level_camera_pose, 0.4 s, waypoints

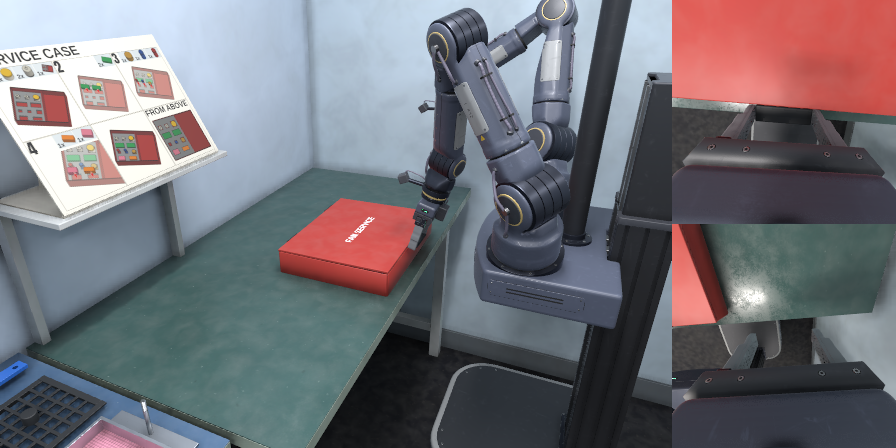R 335 466 1484, 0 100 0, 43 0 90, 78. L 200 581 1157, -25 96 12, 43 0 90, 80. Base. Camera 657, -1 42 91, 100 3 0
R584617621500600500543500590078 L550645539475596512543500590080 B500500500

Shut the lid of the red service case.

L550647540476596512543499590076
